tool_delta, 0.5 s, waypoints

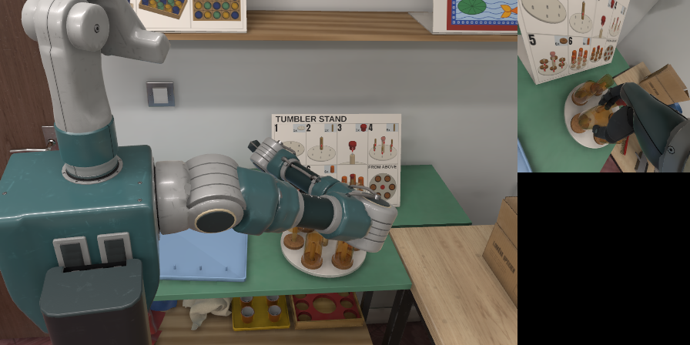R 132 817 1041, 2 100 -3, 86 0 51, 39, tips 15 18 124, 24 73 125, 6 73 125, -10 43 56, -22 42 51. Base. Camera 1867, 2 56 83, 100 -4 0

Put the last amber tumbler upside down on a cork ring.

R501500548500500500485t501515497i499492498m500492498r500500500l501499501 B500500500
